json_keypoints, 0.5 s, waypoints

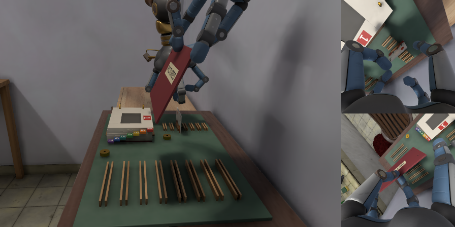R 696 -170 1183, -42 0 -91, 91 1 -42, 0, tips 0 -8 178, 121 0 175, 0 9 178, -116 0 177. L 747 129 987, 19 0 -98, 0 100 0, 87, tips 0 69 185, 34 0 132, 0 -38 158, -34 0 133. Base. Camera 613 -627 1217, 13 93 -34, 99 -12 5
{"right": {"points": [747.3, -170.5, 1291.4, 687.3, -170.6, 1187.0, 705.4, -170.4, 1178.5], "thumb": [0.0, -7.8, 177.9], "index": [120.8, 0.0, 175.5], "middle": [-0.2, 9.2, 178.0], "ring": [-115.5, 0.2, 176.9]}, "left": {"points": [724.4, 128.8, 1104.5, 746.7, 182.5, 986.7, 747.2, 75.6, 986.6], "thumb": [0.0, 68.9, 185.5], "index": [33.7, 0.3, 132.3], "middle": [0.1, -37.7, 157.7], "ring": [-33.9, -0.3, 132.5]}, "base": [0.0, 0.0, 0.000]}

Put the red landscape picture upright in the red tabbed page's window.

{"right": {"points": [745.6, -170.8, 1292.4, 686.2, -170.4, 1187.6, 704.4, -170.3, 1179.3], "thumb": [0.0, 11.9, 164.2], "index": [120.5, 0.0, 175.6], "middle": [0.7, -21.6, 155.0], "ring": [-115.7, 0.2, 176.8]}, "left": {"points": [726.2, 129.4, 1092.5, 749.1, 183.9, 974.6, 748.6, 74.4, 974.7], "thumb": [0.0, 63.4, 180.7], "index": [34.5, -0.5, 133.1], "middle": [0.1, -44.9, 166.4], "ring": [-34.5, -0.2, 133.0]}, "base": [0.0, -0.4, 0.000]}
